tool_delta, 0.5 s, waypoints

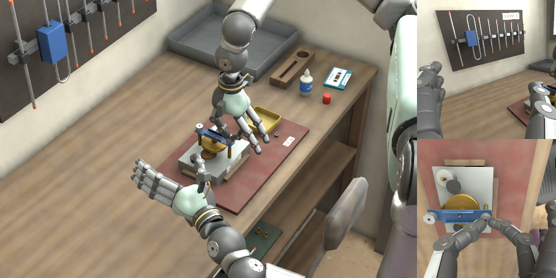R 40 1127 1321, 0 100 0, 88 0 -48, 1, tips 0 -9 143, 23 89 139, 0 10 146, -23 90 139. L -97 1024 1098, -51 -15 85, 81 24 53, 126, tips 0 76 145, 23 -74 147, 0 -74 147, -23 -74 147. Base. Camera 1249, -1 65 76, 100 1 0

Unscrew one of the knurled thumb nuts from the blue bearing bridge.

R500499503500500363499t500508496i500491506m500483492r500495503 L499500501500500500500 B500500500
